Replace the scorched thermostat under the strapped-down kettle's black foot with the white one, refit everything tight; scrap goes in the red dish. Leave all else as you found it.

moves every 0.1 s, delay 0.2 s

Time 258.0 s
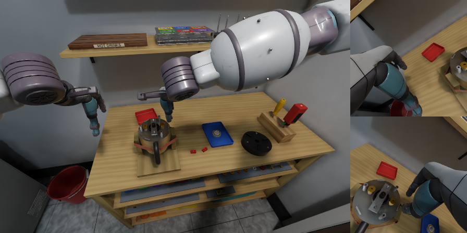C542 R496590358500600505482495598010t521536654i524579655m509554593e608502327 L431587345500600500519500402073t522506654i522380655m508445593e340539249 E490542

R560491513498500500500e555511459 L559509508t500481503i501519502m500501496
R559490513e550514458 L558508508t500501500i500497500m500500501
R557490513499500499500e544513459 L556508507t500507498
R554492511498500499500e539515461 L551510507
R543493509e529513469 L536512505i500496498
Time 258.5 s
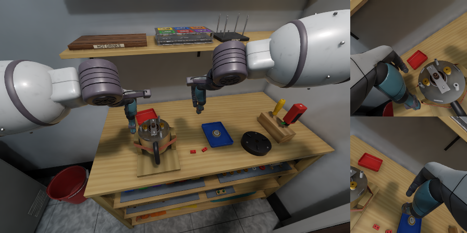C542 R526585365500600502482498598010t521536654i524579655m509554593e638508307 L461592350500600500518500402062t521499656i522386657m508446591e356541278 E490542

R531495507e519510478 L520514503
R515496504 L506510501
hold
hold
hold
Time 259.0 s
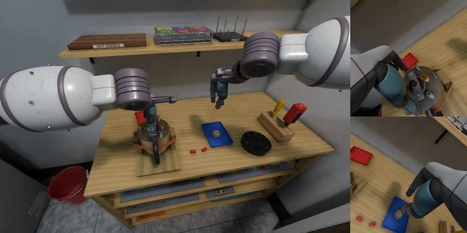C542 R543583369500600500482500598010t521536654i524579655m509554593e651513292 L474598352499600500518500402072t521506653i522383656m508445593e368544292 E490542

L501500500
hold
L501499500
R501500500 L501499500
hold
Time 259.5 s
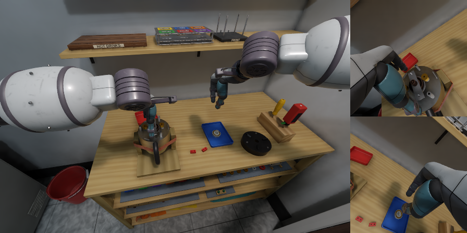C542 R543582369501600500482500598010t521536654i524579655m509554593e651513293 L474597352500600500518500402072t521506653i522383656m508445593e368544292 E490542

L501500500
hold
hold
L502490502
L505483504
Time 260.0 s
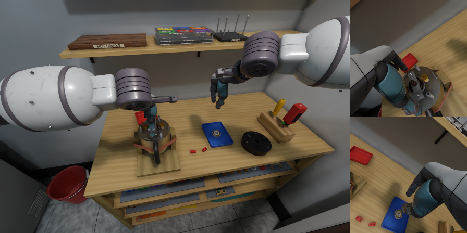C542 R543582369501600500482500598010t521536654i524579655m509554593e652514292 L475597352500600500518500402072t521506653i522383656m508445593e368544293 E490542

R500500500 L507492506500499500500
L507508506e506502506
L504512504e504503504
hold
hold
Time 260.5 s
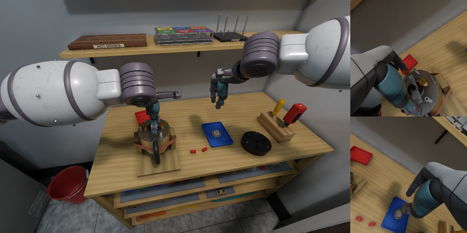C542 R543583369501600500482500598010t521536654i524579655m509554593e652514292 L478596354500600500519500402072t521506653i522383656m508445593e371543295 E490542

hold
hold
hold
hold
hold
L499501500
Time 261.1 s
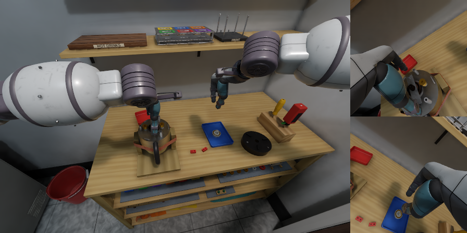C542 R543582368501600500482500598010t521536654i524579655m509554593e652514292 L478596354500600500519500402072t521506653i522383656m508445593e371543295 E490542

hold
L500500500
hold
L502503501
L504509501501500499500
L504514501
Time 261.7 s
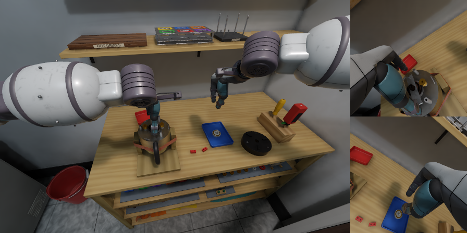C542 R543582368501600500482500598010t521536654i524579655m509554593e652514292 L478596354500600500519500402072t521506653i522383656m508445593e371543295 E490542

L502518500
L500518500
L500515500
L500510501e501502500
L500507500
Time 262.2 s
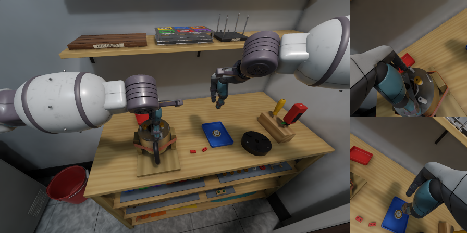C542 R543582368501600500482500598010t521536654i524579655m509554593e652514292 L479603354500600501519501402072t521506653i522383656m508445593e372548295 E490542

L500505499
Li500494498
Li499493497
Li499493496
Li499492496
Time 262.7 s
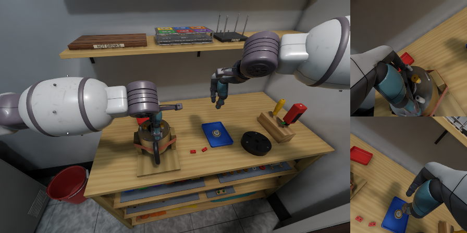C542 R543582369501600500482500598010t521536654i524579655m509554593e652514293 L479606355501600501519501402072t521506653i522383656m508445593e372549296 E490542

L500501500t500496500i500498498
L500497500t500493500i500505501
L499495500t500489500i500510502
Lt500489500i500509501
Lt500501500
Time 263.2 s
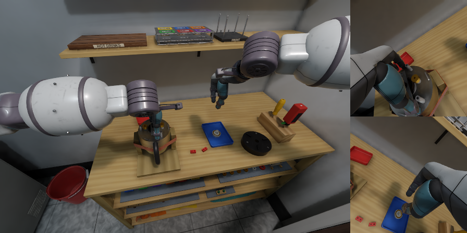C542 R543582368501600500482500598010t521536654i524579655m509554593e652514292 L479606355501600500519500402071t521503653i521378654m508445593e372549295 E490542

Lt500502500i501504500
Li501505500
Lt500494501i501503501
Lt500485501i501510501m500500497
Lt500476501i501518501m500501496
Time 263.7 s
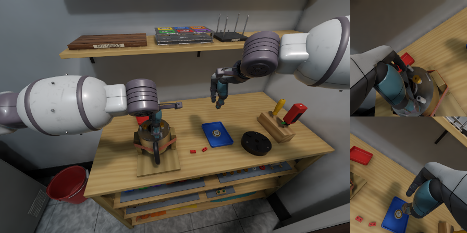C542 R543582369501600500482500598010t521536654i524579655m509554593e652514292 L479605355501600501519501402064t522501653i522389655m508445593e372548295 E490542

Lt500475500i501521500
Lm500500496
Lt501477500m500500496
L500499501m500500496
L500498501m500500496
